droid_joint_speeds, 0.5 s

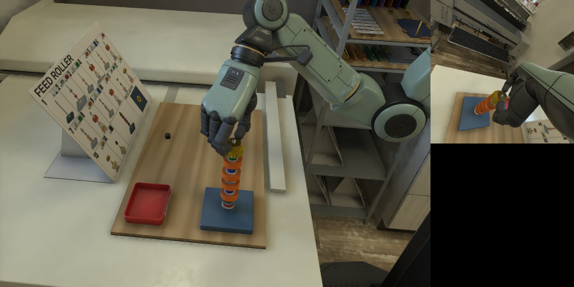R joints 14 18 110 35 -107 -50, 582 3 219, 1 0 -100, 60 80 0, 14, tips 22 31 128, 23 76 131, 8 52 88, -13 48 79. Torso joints 830. Base. Camera 660 532 663, -7 -77 -64, -100 6 3

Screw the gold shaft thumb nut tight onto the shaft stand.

[-0.08, -0.15, 0.23, -0.33, 0.22, 0.55, 1.00, 0.001, 0.010, -0.003, 0.002, -0.007, -0.004, 0.000, -0.001, -0.010, 0.000, 0.000, -0.009, 0.000, 0.000, 0.000, 0.000]
